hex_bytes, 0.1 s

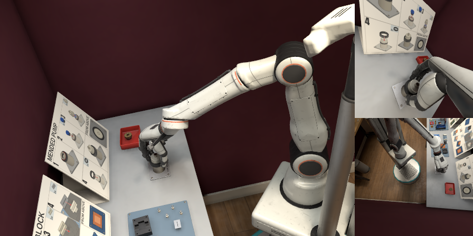R -221 1009 1012, 0 100 -1, -71 0 70, 50, tips 21 30 176, 34 101 178, 8 102 178, -14 61 79, -31 60 72. Base. Camera 1069, -9 62 78, 99 14 0

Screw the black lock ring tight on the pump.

7FE8048057FF7FC9D7BD5800800800800800800800800800800800800800800800800800800
